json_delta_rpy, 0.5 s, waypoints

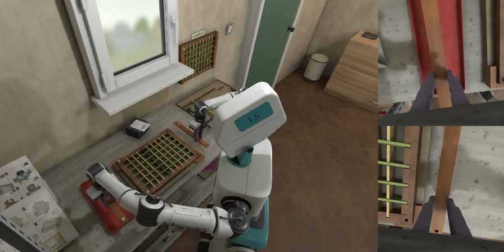R 314 -357 80, 0 1 -100, -50 -87 -1, 29. L 620 208 111, 0 0 -100, -50 -87 0, 29. Base. Camera 136 623 1147, 17 -70 -69, -96 -26 2

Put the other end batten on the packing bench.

{"right": {"position": {"x": -8.1, "y": -14.8, "z": -54.5}, "rotation": {"roll": -0.3, "pitch": 0.2, "yaw": 0.0}, "grip": 0.00}, "left": {"position": {"x": 0.1, "y": 0.0, "z": 0.2}, "grip": 0.00}, "base": {"forward": -0.2, "left": 0.1, "turn_left": 0.0}}
